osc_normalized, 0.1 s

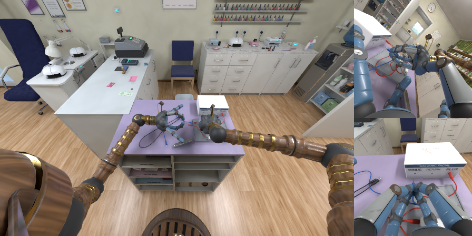R 734 -74 76, 85 15 -51, -25 -74 -63, 4, tips 0 -9 179, 10 0 179, 0 15 180, -13 0 179. L 634 61 130, 15 -99 0, 0 0 100, 20, tips 0 20 162, 146 0 158, 0 -20 163, -144 0 159. Base. Camera 115 15 701, 68 12 -72, 17 -98 0

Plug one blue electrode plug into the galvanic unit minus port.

[0.037, -0.004, -0.023, -0.014, -0.001, -0.004, 1.00, 0.000, -0.008, 0.000, 0.013, 0.000, 0.005, -0.001, 0.012, 0.013, -0.012, 0.000, 0.012, 0.001, -0.002, 0.000, 0.000, 0.000, 0.000, 0.79, 0.000, 0.000, 0.000, 0.000, 0.000, 0.000, 0.000, 0.000, 0.000, 0.000, 0.000, 0.000, 0.000, 0.000, 0.000]
